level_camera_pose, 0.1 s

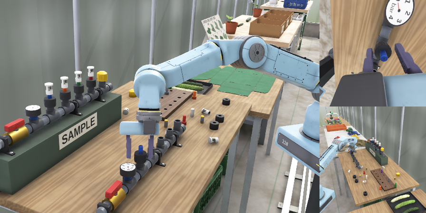R -7 486 856, 2 94 -34, -100 0 -6, 46. Base. Camera 571, 2 37 93, 100 -5 0
R498622464502594466400500494046 B500500500

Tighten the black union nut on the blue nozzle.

R498622465511594468405500468046
